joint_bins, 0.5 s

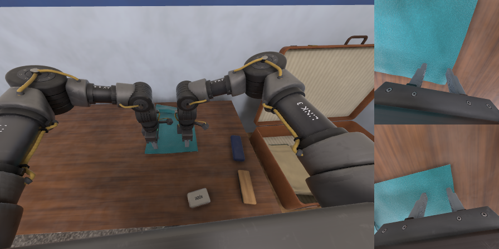R joints 96 4 -112 94 -68 4 92, 496 -42 162, 0 0 -100, -100 4 0, 48. L joints 95 15 -110 100 -71 1 82, 501 116 161, 0 0 -100, -100 4 0, 48. Torso joints 676. Base. Head -6 49. Camera 128 -8 709, 66 -7 -75, -10 -100 0

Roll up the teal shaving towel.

121 126 125 122 131 123 125 111 121 128 125 123 132 122 124 112 128 128 128 128 128 128
